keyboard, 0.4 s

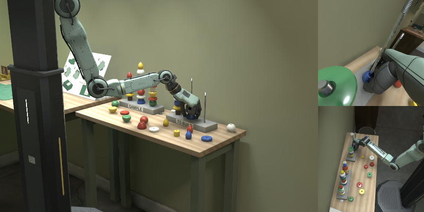R 167 684 2138, 8 95 31, 93 4 -37, 30, tips 20 22 149, 20 87 150, 8 54 76, -13 51 67. Camera 738, 0 28 96, 100 0 0

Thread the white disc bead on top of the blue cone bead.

> a26 r12 s40 q3 z17 thumb 0 -12 0 index 0 15 0 middle 0 -2 10 ring 0 -4 10
